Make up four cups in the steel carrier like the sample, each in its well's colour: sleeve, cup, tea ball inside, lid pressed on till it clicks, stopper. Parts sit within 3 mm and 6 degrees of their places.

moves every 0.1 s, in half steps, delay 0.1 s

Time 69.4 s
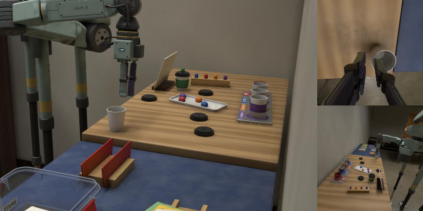C517 R477581547497599489471489405015e392532566

R491524496
hold
hold
hold
R501514502
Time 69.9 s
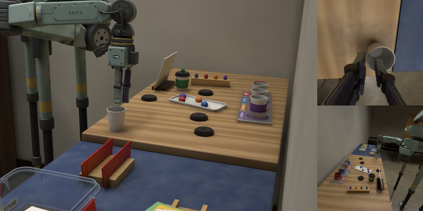C517 R475585546497599489471489405015e389533568

R499528503
R499530503
R499524503
R498514501
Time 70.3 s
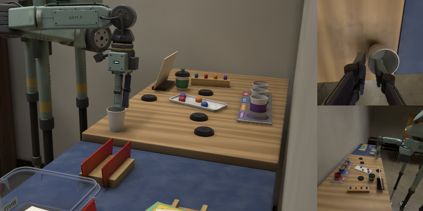C517 R475589546497599489471489405015e388535568

R500506500
hold
R500500500500500500485
hold
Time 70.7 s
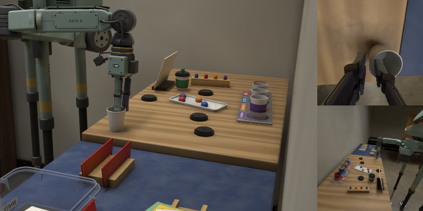C517 R475591547497599489471488405015e388536568

R500500500
hold
hold
hold
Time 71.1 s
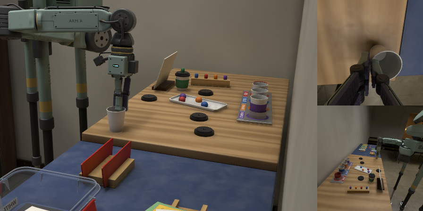C517 R475591547496599489471488405002e388536568

R504480502
R512462509500498500500e511476499
R537464529500494500500e532468487
R563472550500488500500
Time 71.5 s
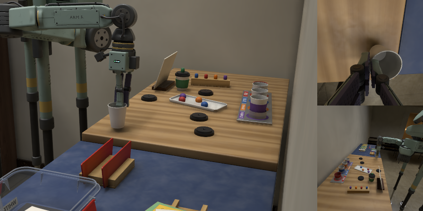C517 R476587548497599489472488405001e389534568

R581478562500484500500
R585482565500484500500e579476465
R587484568502484499500e587476467
R585486569502486499500e590476472
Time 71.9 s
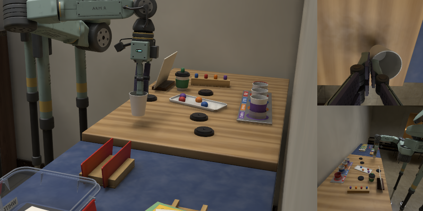C517 R492582560497599488482488402001e404528561

R585486569502484499500e595476476
R587486568499484498500e600478482
R586488566501484497500e603480490
R586488566502484499500e604480497
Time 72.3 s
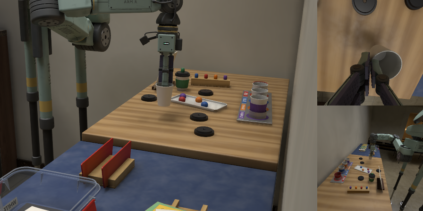C517 R511579575499599488493488401001e425522556

R586486566502484499500e612502494
R585488569499484498500e614522495
R587488568499484498500e612512508
R587488568500484500500e609496521
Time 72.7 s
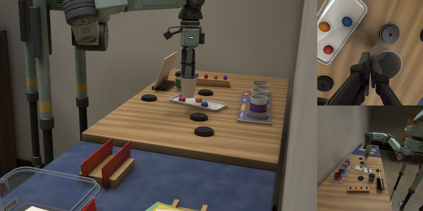C517 R529576590500599489505489401001e450522555

R584486567502484499500e600488531
R586486566501484497500
R586488566499484498500
R586488566499484498500
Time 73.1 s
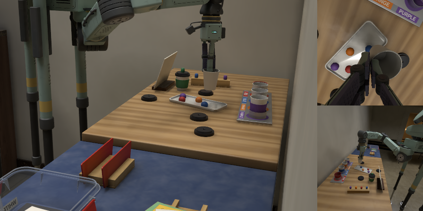C517 R548573606501599489517489402001e473521562

R586486566501484497500e586494555
R586486566501484497500e582494559
R587488568499484498500e580500565
R588490567499484498500e579504570
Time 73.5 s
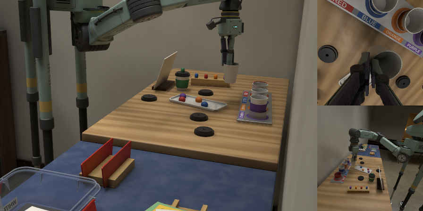C517 R567570621503599489529489405001e493520574

R585492565501484497500e572506574
R586494566501484497500e568510579
R584506563499484498500e565518583
R575518556499486498500e554520575
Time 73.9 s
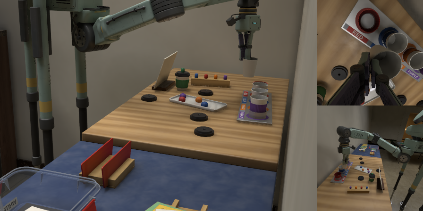C517 R588568638504599490541489410001e514523596

R549530534501492497500
R523536512501496497500
R507526501
hold
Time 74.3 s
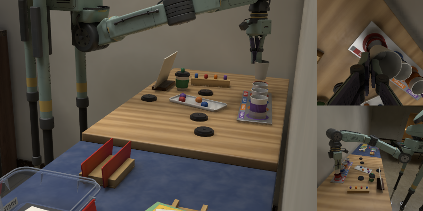C517 R597574645505599490546489412001e519526603

hold
hold
hold
R500520500
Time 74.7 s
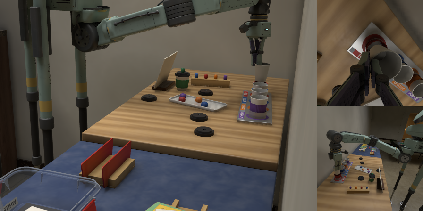C517 R597575645505599490547489412001e519527602

R500540500
R502552499
R500552500e503518494
R498544501
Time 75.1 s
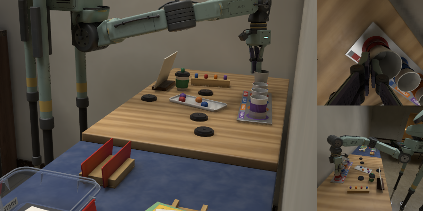C517 R597584645505599490546489412001e519531601

R500530500
R500514500
R500504500
hold
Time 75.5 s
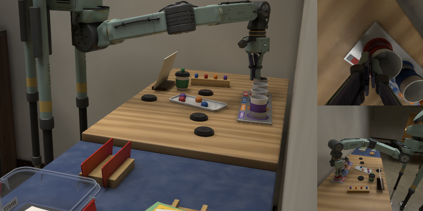C517 R597589645505599490546489412001e519533600

hold
R500500500500500500510
R500500500500500500509
hold
hold
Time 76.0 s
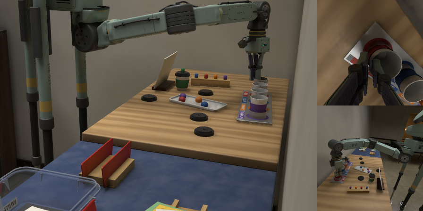C517 R597589645505599490546489412010e519533600

hold
hold
R500490500
R497470499
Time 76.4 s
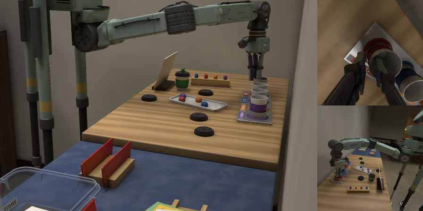C517 R597589645505599490546489412015e519533600

R482460492500492500516
R457470476503482501500
R435484463504474502500e451484429
R419496454505468504500e438488418
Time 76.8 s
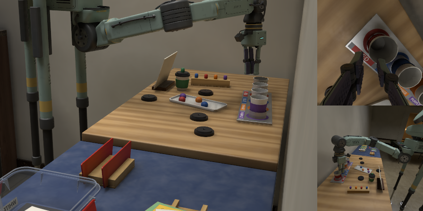C517 R591582641506599492554490417027e516530595

R412504453505466504500e432498417
R410510454505466504500e433508423
R409514453503464505500e429512427
R412516453504464507500e429516435
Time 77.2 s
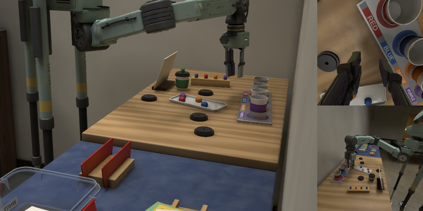C517 R572583631506600496574493433031e502529577

R411516452504464507500e426520438
R412518453504464507500e425522444
R413524455503466505500e424524451
R414532454501466506500e422528455
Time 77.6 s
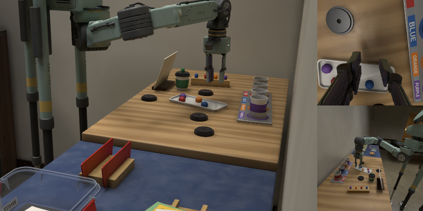C517 R552587621503600499589497455031e485533563

R432536465501472506500
R461538480500484504500
R484532493
R496516498
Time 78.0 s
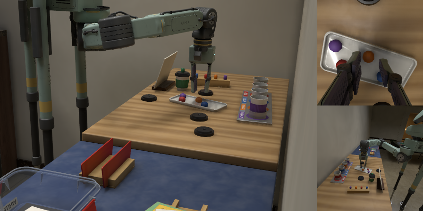C517 R540595614501600500596499470031e472539556

hold
hold
hold
R501514502
R501528502
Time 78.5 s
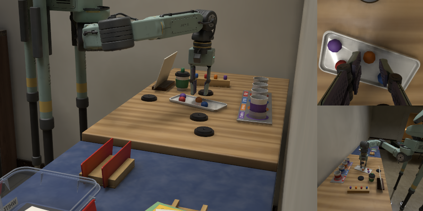C517 R540596614500600500595500470031e472540555

R501530502
R500524500
R504514500
R508504498
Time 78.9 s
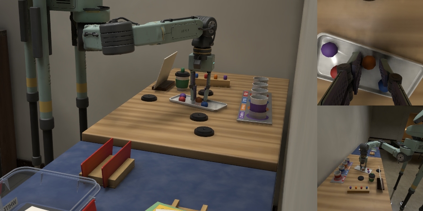C517 R540602614500600500595500470031e473544555

hold
hold
R499500498500500500485
hold
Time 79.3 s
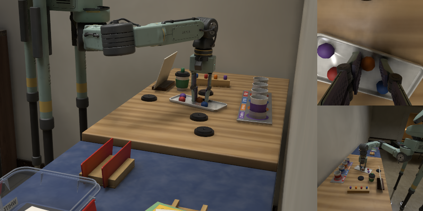C517 R541602614500600500595500470031e473544555

hold
hold
hold
R500500500500500500492
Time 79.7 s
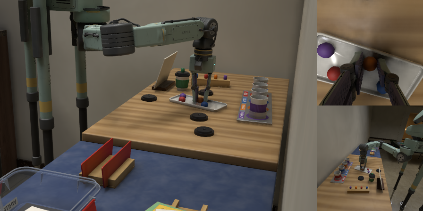C517 R541602614500600500595500470024e473544555

hold
hold
R504476500500498500500e502480503
R513452495500496500500
R536442487500492500500
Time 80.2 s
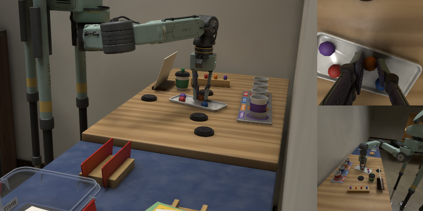C517 R542598614500600500596500471023e473542555

R561442477500488500500
R579446469500484500500e543478524
R585456468500482500500e547482526
R587464467499482498500e554488531
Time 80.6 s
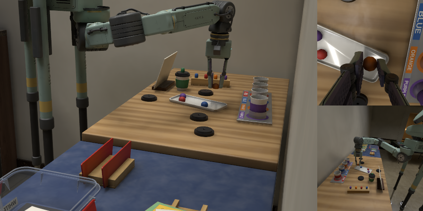C517 R556586608499600500598501481023e479537559

R589468466499482498500e554490534
R590472465499480498500e557490539
R590476465499480498500e559494543
R585486468498482497500e557496544
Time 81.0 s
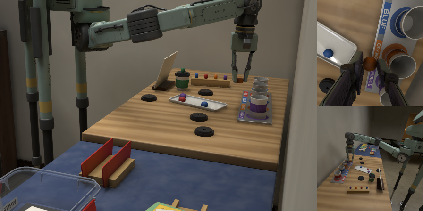C517 R578578600499600501600501497023e495535570

R574500472498486497500e548502540
R546516481499492498500e530510524
R522530490497496499500e511516507
R507524496e502510499
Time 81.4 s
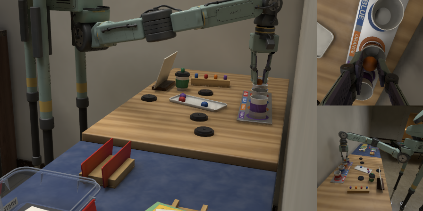C517 R589580596499600501600501504023e502536575

hold
hold
hold
R501508502
R500516504
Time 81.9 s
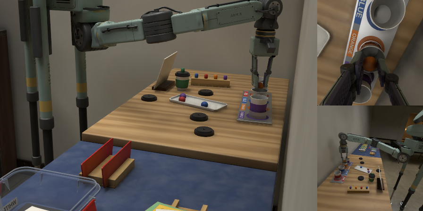C517 R589582596500600500600500505023e503537575

R499516503
R500508500500500500511
hold
R500502500
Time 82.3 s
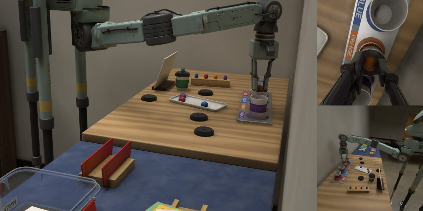C517 R589585596500600500600500505024e503538575

hold
hold
hold
R487486505500494500500
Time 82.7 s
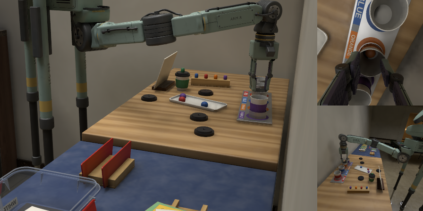C517 R589585596500600500600500505035e503539575

R469476511500488500497
R443478516502480499500e458488466
R420492520500474500500e442496455
R410502523500470500500e437504453
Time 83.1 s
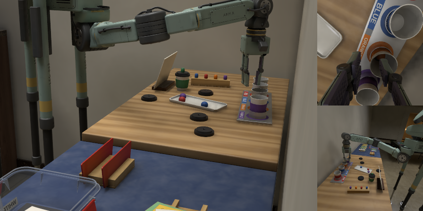C517 R580582599500600500599500516032e498537571

R407508527501466502500e437506458
R409510526501466502500e440508463
R406512525501468502500e442512466
R406514525502468503500e444514470
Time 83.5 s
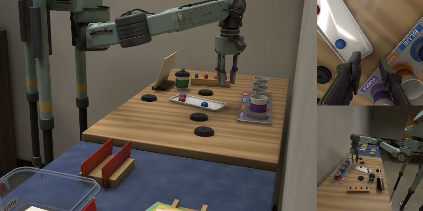C517 R560583605501600499592499540032e484538561

R407516527502466503500e446516473
R409518526501468502500e448518477
R411520525501468502500e450518480
R413526524501468502500
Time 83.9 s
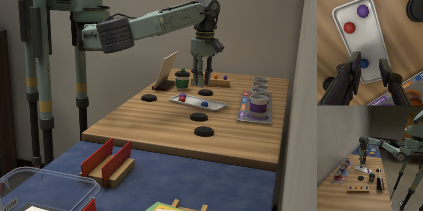C517 R539587610501600499579499561032e471541555

R423532523501474502500
R449536515501482502500
R476534507
R492522502502498503500
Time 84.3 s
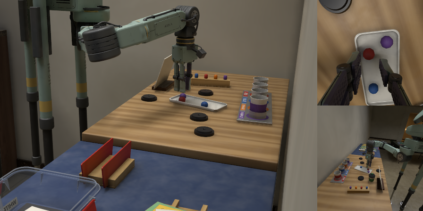C517 R525594614501600500568499574032e462547551

R498508501501498502500
hold
hold
R501510502500504500500
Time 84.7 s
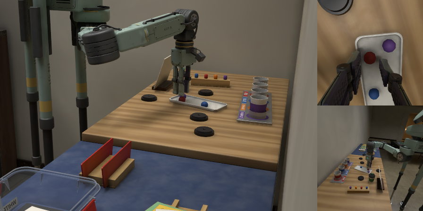C517 R525596614500600500567500574032e461549551

R504520502500508500500e503502501
R504524502e503504501
R501520502e500504500
R503512505e505502502
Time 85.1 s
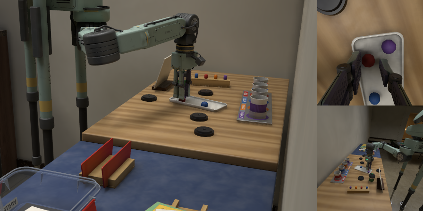C517 R525600615500600500569500572032e462550551

R508504507e514504504
R509500508e517500506
R510500510
R510500510
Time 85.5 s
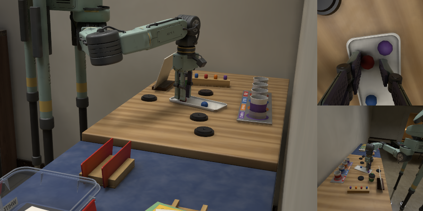C517 R527601616500600500569500572032e464550552

R509500508
R502506503
R496510498
R495508496
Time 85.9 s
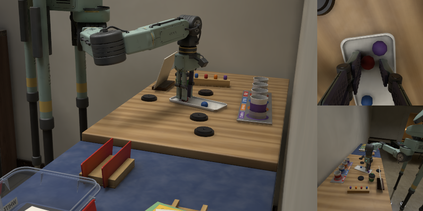C517 R528601617500600500569500572032e466550552

hold
R500500500
R500500500500500500485
hold
hold
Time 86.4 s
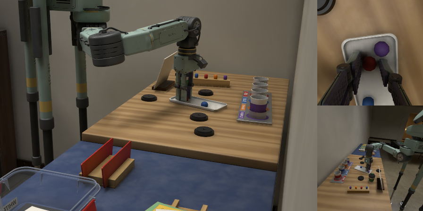C517 R528602617500600500569500572029e465550552

R500502500
hold
hold
R500502500500500500492
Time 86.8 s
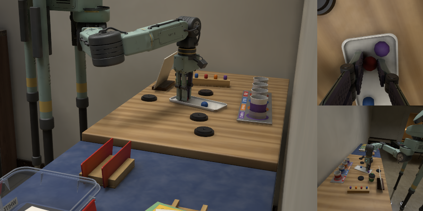C517 R528602617500600500569500572023e465551552

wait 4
R505478502
R514452504
R539440512
R566444520e566460527
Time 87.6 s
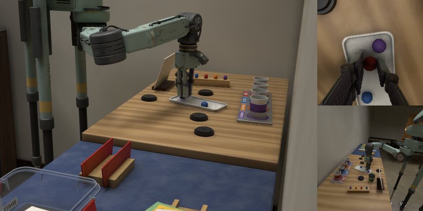C517 R529597617501600500570499572023e467548553

R585454525e577462535
R590462525500498500500e578470541
R594470527e578480545
R594476527e572484546
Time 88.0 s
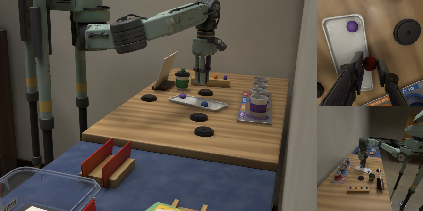C517 R546586622499600500569500572023e483541560

R596478528499498498500e573486553
R598480527e572486558
R598482527e567488561
R599482529e562488566
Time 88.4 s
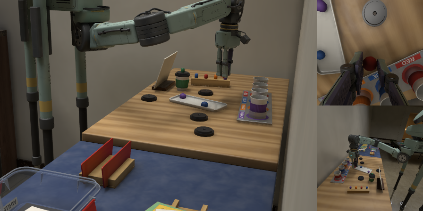C517 R567581629499600500568501573023e499537572

R596486528498498497500e561490571
R595490527e559494577
R592498524e553498578
R583506522e548504576
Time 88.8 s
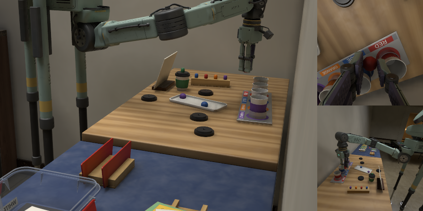C517 R588577635499600500567501574023e513535589

R554520513e529510548
R524532505e511514515
R507524501501498497500
hold
